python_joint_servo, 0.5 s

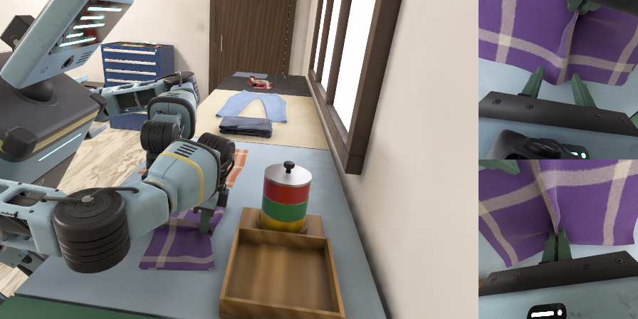R joints 121 14 -84 82 93 -97 -109, 527 -28 15, -11 0 -99, 4 100 0, 3. L joints 136 11 -98 104 102 -82 89, 424 -21 35, -1 0 -100, -4 -100 0, 50. Torso joints 315. Base. Camera 636 -676 498, -5 91 -41, 100 7 5
right.servo_j([2.108, 0.241, -1.474, 1.438, 1.623, -1.688, -1.902])
right.gripper.move(0.003)
left.servo_j([2.379, 0.185, -1.709, 1.807, 1.781, -1.430, 1.551])
left.gripper.move(0.050)
torso.move(0.315)
base.move(0.000, 0.000, 0.000)

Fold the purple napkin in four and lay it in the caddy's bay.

right.servo_j([2.134, 0.230, -1.457, 1.424, 1.642, -1.728, -1.900])
left.servo_j([2.341, 0.182, -1.737, 1.812, 1.736, -1.402, 1.560])
